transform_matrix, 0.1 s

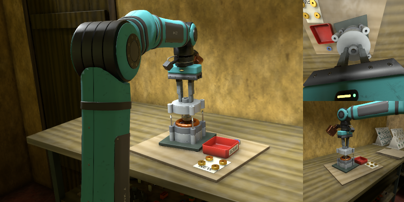R 721 139 173, 0 0 -100, -1 100 0, 29. Camera -375 -445 509, 80 54 -26, 54 -84 -7
matrix: -1.000 -0.014 -0.002 0.721 -0.014 1.000 0.001 0.139 0.002 0.001 -1.000 0.173; gripper: 0.029

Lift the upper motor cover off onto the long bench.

matrix: -1.000 -0.014 -0.004 0.713 -0.014 1.000 0.000 0.158 0.004 0.000 -1.000 0.211; gripper: 0.019
